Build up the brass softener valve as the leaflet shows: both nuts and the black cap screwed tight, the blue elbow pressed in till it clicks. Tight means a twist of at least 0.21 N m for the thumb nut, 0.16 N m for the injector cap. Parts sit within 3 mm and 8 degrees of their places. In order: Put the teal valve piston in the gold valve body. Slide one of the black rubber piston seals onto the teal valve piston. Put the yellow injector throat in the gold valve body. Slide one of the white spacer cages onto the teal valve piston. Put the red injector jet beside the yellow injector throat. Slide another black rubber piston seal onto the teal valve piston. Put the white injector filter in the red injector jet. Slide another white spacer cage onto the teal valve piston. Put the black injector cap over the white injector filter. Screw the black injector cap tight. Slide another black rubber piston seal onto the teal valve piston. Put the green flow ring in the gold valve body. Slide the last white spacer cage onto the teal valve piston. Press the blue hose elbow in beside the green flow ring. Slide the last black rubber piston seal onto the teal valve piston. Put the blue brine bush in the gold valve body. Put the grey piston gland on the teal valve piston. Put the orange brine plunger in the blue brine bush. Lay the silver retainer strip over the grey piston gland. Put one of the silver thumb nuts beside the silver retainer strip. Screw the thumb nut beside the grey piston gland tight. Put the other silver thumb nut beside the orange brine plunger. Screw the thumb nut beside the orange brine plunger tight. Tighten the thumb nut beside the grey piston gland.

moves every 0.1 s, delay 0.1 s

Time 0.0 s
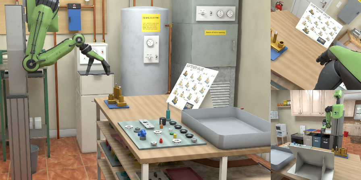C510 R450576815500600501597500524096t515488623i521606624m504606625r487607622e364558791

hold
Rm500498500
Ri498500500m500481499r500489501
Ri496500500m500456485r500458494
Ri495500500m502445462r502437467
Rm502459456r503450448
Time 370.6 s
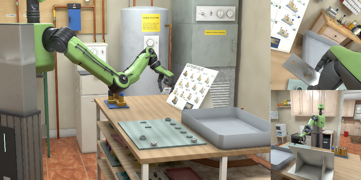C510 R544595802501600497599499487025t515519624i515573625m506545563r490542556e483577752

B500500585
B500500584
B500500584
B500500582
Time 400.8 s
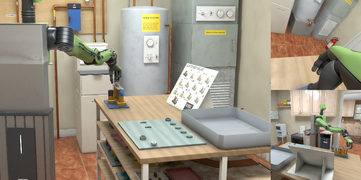C510 R468606923497600501549501587029t516525624i524569625m506569625r490540566e441554830

R496499483499500499500
R508499487498500497500t498498500
R519501491497500497500
R522501494498501497500t499499500m499494499
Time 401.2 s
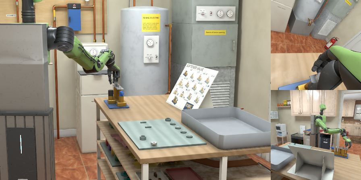C510 R469605918500600499548500588032t516525624i524569625m508576627r490540566e442565824

R521501498m498491498
R520500507m499492498
R516499512500500501500m500498499
R500499511501500502500m500501500
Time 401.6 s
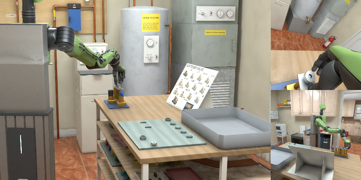C510 R477606919501600499549501587030t514523625i524569625m506567625r490540566e445555828

R486500509502500503500m500502501
R480500512503500503500
R480499513503500503500t508506500
R482500505t509511499
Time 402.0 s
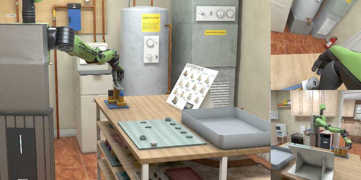C510 R471605923496600502549500587035t513519625i524569625m506569626r490540566e442551831

R487501492499500500500t505510499
R489502484499500499500t500502500
R493499483500500499500t498498500
R505500486498500498500
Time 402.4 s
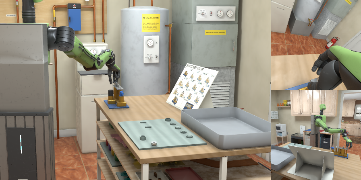C510 R466606919498600501549500587029t516526624i524569625m506571626r490540566e441564825

R517500491497500497500
R522501493497500497500m499494498
R521501496m499492497
R520500505m499492497
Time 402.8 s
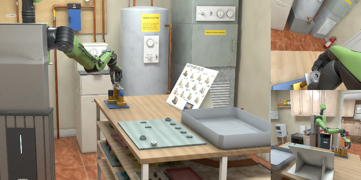C510 R472606917501600498548501588032t515524624i524571626m507573626r490540566e443564824

R519499512501501501500m500497499
R504499512m500501501
R488500509502500502500
R480500511502500503500
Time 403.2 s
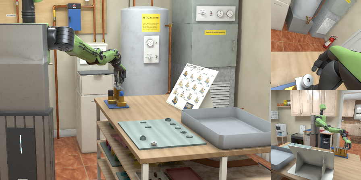C510 R476606921499600499549501587034t509520624i524569625m506569625r490540566e444553829

R479500513503500504500t507505500
R481500507502500502500t509510500
R486501495500500500500t506511500
R489501485499500499500t501503500
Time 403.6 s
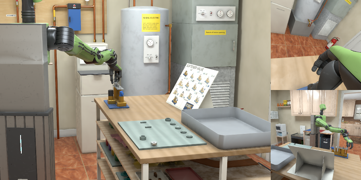C510 R468606923496600501549501587028t517526624i524569625m506569625r490540566e441557829

R492499482499500499500t499499500
R502500485499500498500
R515501490498500497500t498498500
R521501493497500497500t499499500
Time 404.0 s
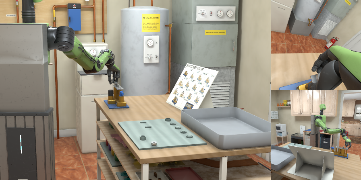C510 R468606918500600500548500588032t516525624i524569625m508576627r490540566e442565824

R522501495m498491498
R521500503m499490498
R520500511
R507499513501500501500m500501500
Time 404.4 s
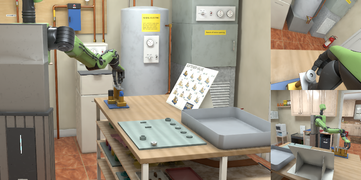C510 R477606919501600498549501587028t515524624i524569625m506566625r490540566e445556828

R491500509502500502500
R482500510503500503500
R480500513503500504500t506505500m500501500
R486500507501500502500t509508500
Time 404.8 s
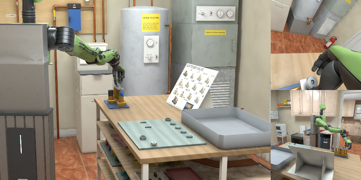C510 R472606922497600501549501587038t510516625i524569625m506569625r490540566e442551831

R497500495499500498500t508512499
R506502484498500496500
R507500486t499501500
Rt497499500
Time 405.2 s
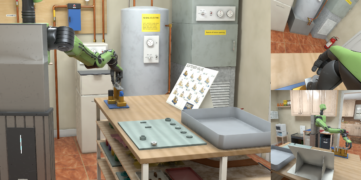C510 R473606919500600500548500587028t518526624i524569625m506569625r490540566e443560826

Rt497499500
R498500501t498499500
Rt499499500
hold
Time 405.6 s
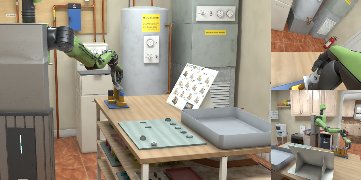C510 R472606919500600499549501587029t515525624i524569625m506569625r490540566e443561826

hold
hold
R493500504501500502500
R486501507501500503500
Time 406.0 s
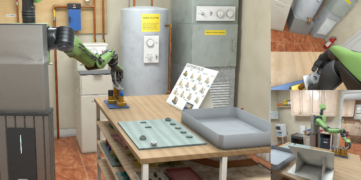C510 R472606919500600499549501587029t515525624i524569625m506569625r490540566e443561826

R483500501501500502500
R486500492
R501500488499500498500
R516500490498500497500
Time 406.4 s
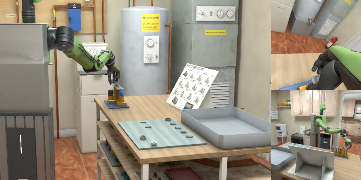C510 R467606918499600501548500587032t515524624i524569625m507574626r490540566e441565824

R522501493498501497500
R520501496498501498500m499491498
R519500504m499491498
R520500511500500500500m500497499
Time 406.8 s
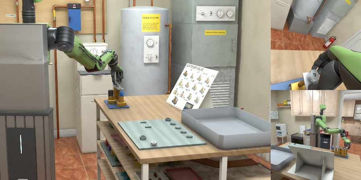C510 R475606917501600498549501587029t515524624i524570625m506568625r490540566e444561826

R507499512501500501500m500501500
R491499509502500502500
R482499510502500503500m500502501
R479500514503500504500t507505500
